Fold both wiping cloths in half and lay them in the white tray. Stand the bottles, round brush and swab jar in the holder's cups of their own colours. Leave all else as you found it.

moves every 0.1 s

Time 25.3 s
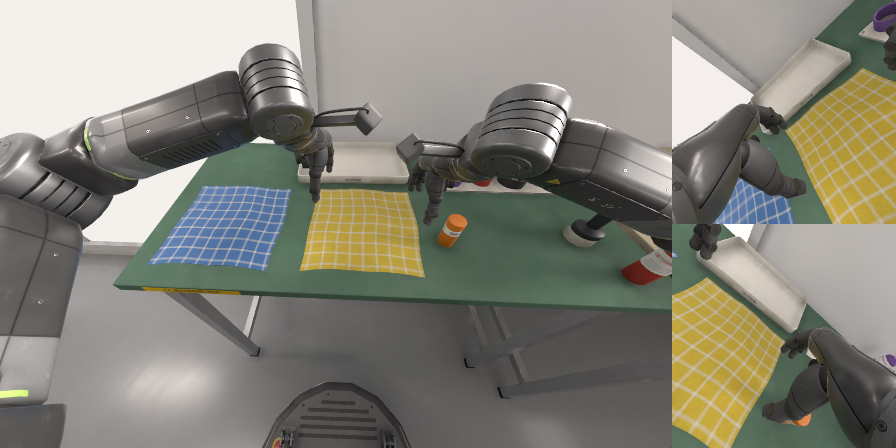C550 R543578330500600501499499600078t515501624i524593625m506593625r490540566l479539560e615552278 L492573341500600501483501401078t515500625i524406625m506407625r490460566l479461559e412544301

hold
hold
hold
hold
hold
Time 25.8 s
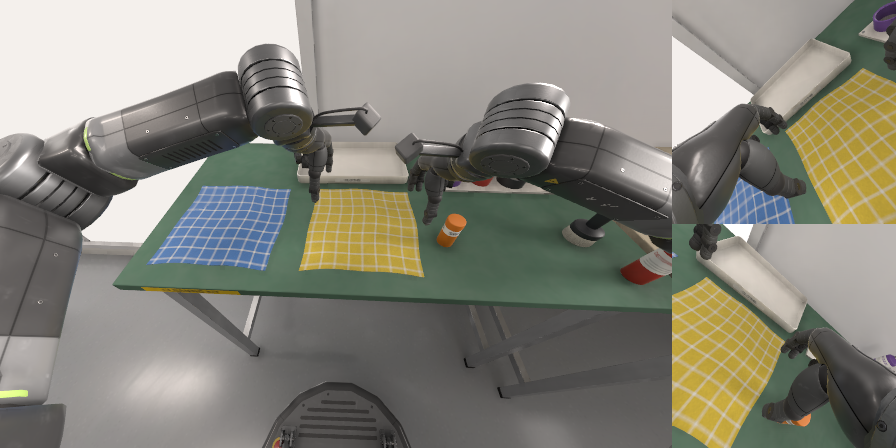C550 R543578330500600501499499600078t515501624i524593625m506593625r490540566l479539560e614552278 L492573341500600501483501401078t515500625i524406625m506407625r490460566l479461559e412544300

R499508503 L499512499
R499519508 L498525500
R498529513 L497538501500499500500
R498530515 L497541501
R498526512 L497536499
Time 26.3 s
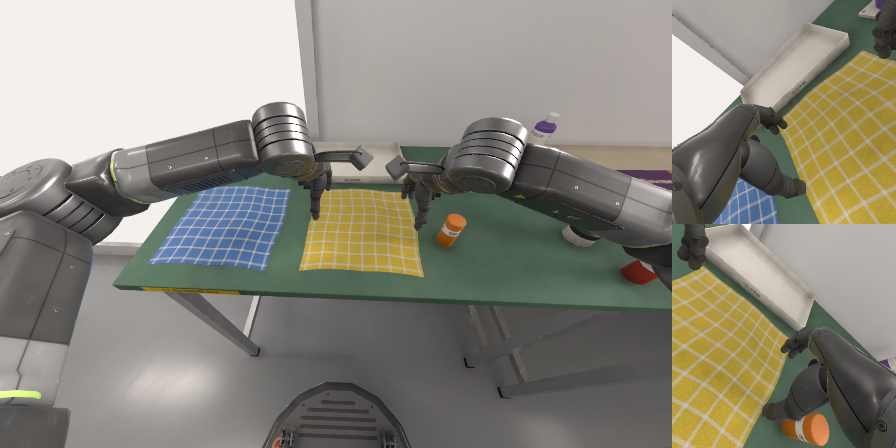C550 R542590336500600501499499600078t515501624i524593625m506593625r490540566l479539560e614557278 L491589341500600501484501401078t515500625i524406625m506407625r490460566l479461559e410551300

R498518508 L498525499
R499509503 L499513499
hold
hold
hold
